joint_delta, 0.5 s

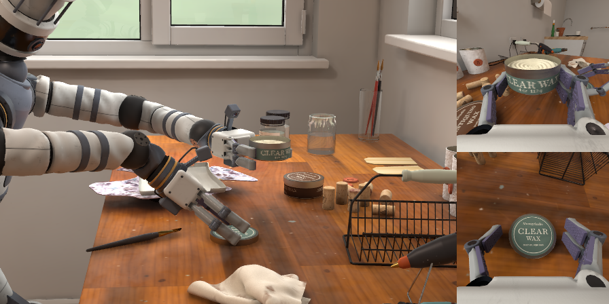R joints 137 79 67 120 46 48 52, 540 -353 21, 78 -1 -62, 7 -99 11, 108. L joints 108 12 95 71 44 -1 34, 628 -158 107, 52 -86 -2, -86 -52 0, 83. Torso joints 312. Camera 410 -1655 452, 9 97 -22, 100 -9 1

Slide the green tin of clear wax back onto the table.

R606486558494660600402497 L500500500500500500500487
